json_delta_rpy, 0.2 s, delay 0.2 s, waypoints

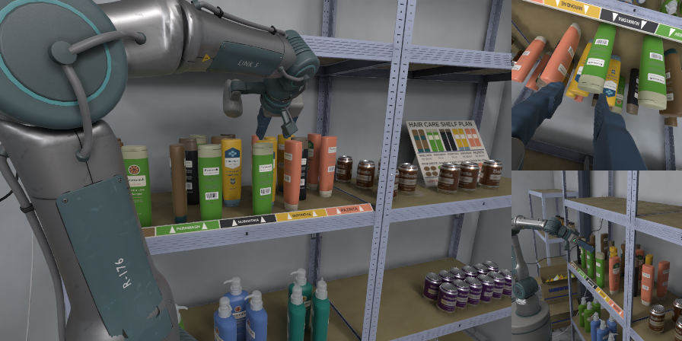R 390 -257 1269, 81 -6 -58, 7 100 -1, 52. Base. Camera -301 -26 1333, 93 -29 -22, -29 -96 1

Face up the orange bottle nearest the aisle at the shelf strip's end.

{"arm": {"position": {"x": 44.5, "y": -111.1, "z": -2.1}, "rotation": {"roll": 0.3, "pitch": -0.4, "yaw": 15.5}}, "base": {"forward": 0.0, "left": 0.7, "turn_left": 0.0}}
